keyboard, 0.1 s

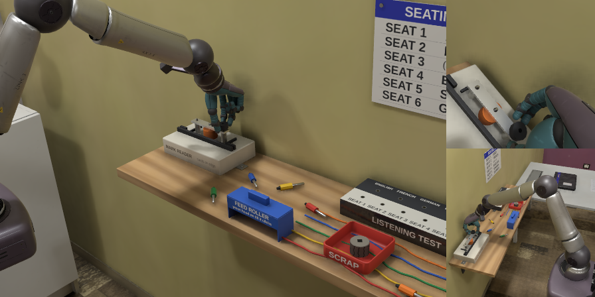R -49 606 1334, 0 100 -3, 47 2 88, 31, tips 15 24 124, 24 69 126, 6 70 125, -10 40 63, -21 39 58. Base. Camera 701, -3 45 89, 100 8 0

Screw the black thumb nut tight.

> q12 ring 0 0 1 little 0 0 1
